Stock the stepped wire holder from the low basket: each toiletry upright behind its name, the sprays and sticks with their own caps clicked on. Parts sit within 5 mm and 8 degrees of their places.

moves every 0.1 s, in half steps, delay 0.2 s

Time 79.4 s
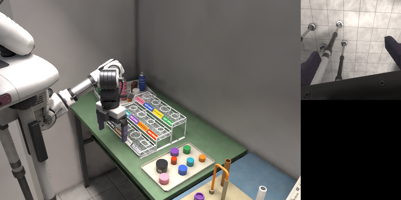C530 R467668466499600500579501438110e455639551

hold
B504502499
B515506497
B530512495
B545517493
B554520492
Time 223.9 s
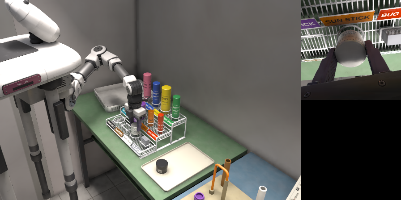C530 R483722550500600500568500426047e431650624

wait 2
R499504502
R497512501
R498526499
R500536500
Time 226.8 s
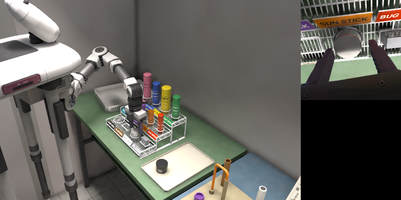C530 R485720546500600500567500426060e435649622

R558494399500506500500
R562500397500506500500
R563500395498506499500
R562500397498506499500
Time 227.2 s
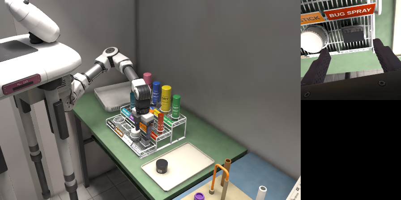C530 R496717527500600501564501424074e455648608

R560504399498506499500
R560510399498506499500
R556520405498506499500
R550528416
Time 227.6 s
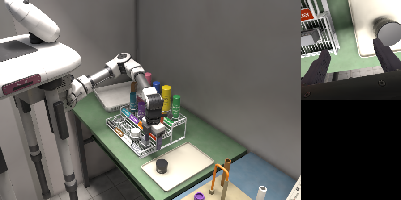C530 R508718507499600500561500421074e471650590

R535536444
R519540469500502500500
R507528493
hold
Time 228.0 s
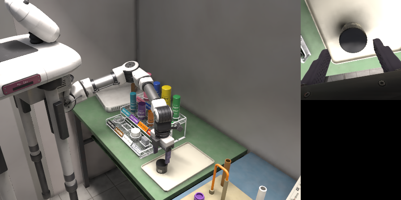C530 R515725494499600500560501420074e478655577

hold
hold
hold
R502508501
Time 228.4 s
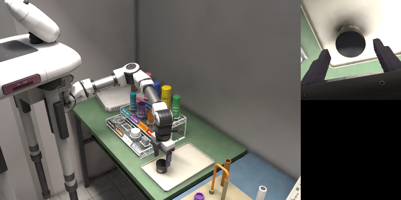C530 R515727494499600500559501420074e479655577

R502518501
R502528501
R500530500
R500528500
R500524500
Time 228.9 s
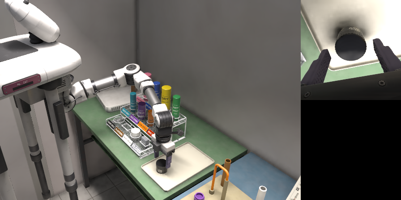C530 R515730494499600500559501420074e479658577

R500514500498500499500
hold
hold
R500500500500500500472
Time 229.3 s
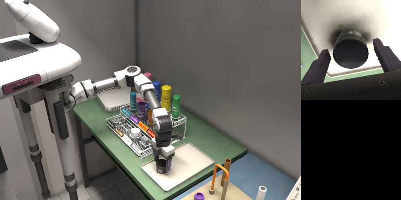C530 R515735494500600500559500420074e479659577

hold
hold
hold
hold
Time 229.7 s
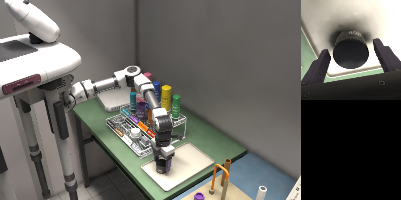C530 R515735494500600500559500420064e479659577

hold
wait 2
R498482503500500500490
R494462510
R481438526
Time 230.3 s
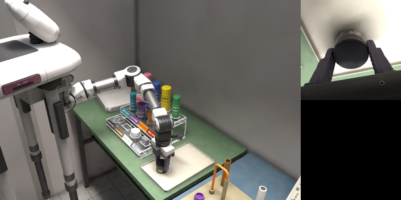C530 R515734495500600500559500420053e479659578

R468424544
R456418560
R445424570502500501500
R436442576
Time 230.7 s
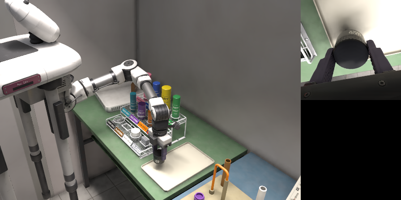C530 R510720502500600499559499420053e473651586

R429460583
R425482587502500501500
R423494591
R421502590
